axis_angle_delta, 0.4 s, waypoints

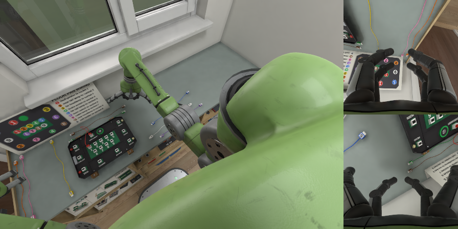R 549 -120 132, 7 23 -97, 44 87 24, 126, tips 19 -98 131, 18 103 128, -18 17 147, -18 -17 146. L 474 435 147, 49 8 -87, -17 98 0, 30, tips 18 23 147, 18 -23 146, -18 -23 147, -18 23 147. Base. Camera 86 -39 731, 39 -29 -87, -60 -80 0

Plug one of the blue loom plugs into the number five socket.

right position: -1.8 -2.0 0.2; rotation: 0.54 0.62 -0.57 24.4; thumb: 0.0 0.0 0.0; index: 0.0 0.0 0.0; middle: 0.0 0.0 0.0; ring: 0.0 0.0 0.0
left position: 0.0 0.0 0.0; thumb: 0.0 0.0 0.0; index: 0.0 0.0 0.0; middle: 0.0 0.0 0.0; ring: 0.0 0.0 0.0
base: 0.0 0.0 0.0
